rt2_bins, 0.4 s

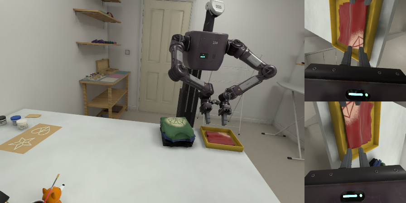R 358 -15 76, 71 -5 -71, 69 -15 70, 17. L 381 91 76, 67 -23 -71, -69 15 -70, 17. Base. Camera 1272 -547 548, -93 13 -34, 11 99 7

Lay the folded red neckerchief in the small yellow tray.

0 125 128 132 128 130 128 124 125 129 132 128 130 128 124 128 128 128
